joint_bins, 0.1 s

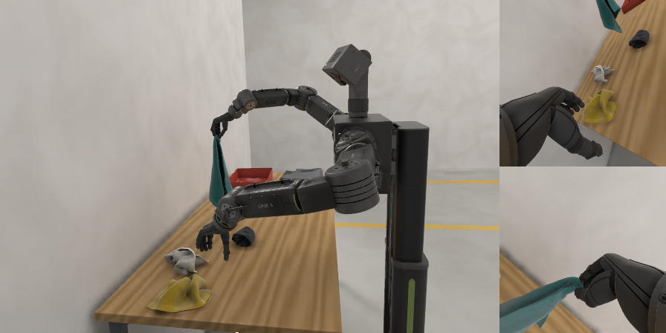R joints 129 50 -117 100 73 -58 54, 612 -242 461, 23 -6 -97, 97 2 23, 1, tips 12 35 103, 17 49 105, 4 49 105, -10 43 102, -24 46 92. L joints 64 89 -79 112 96 -36 -18, 459 354 222, 7 -5 -100, -82 57 -8, 66, tips 12 0 104, 18 -78 105, 4 -79 105, -11 -79 102, -23 -80 90. Torso joints 812. Base. Camera 154 1256 676, 21 -95 -22, -98 -20 -6

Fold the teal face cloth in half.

131 129 130 128 131 125 125 2 128 128 128 128 128 128 128 128 128 128 128 128 128 128 128 128 128 128 128 128 128 128 209 128 128 128 128 128 128 128 128 128 128 128 128 128 128 128 128 128 128 128
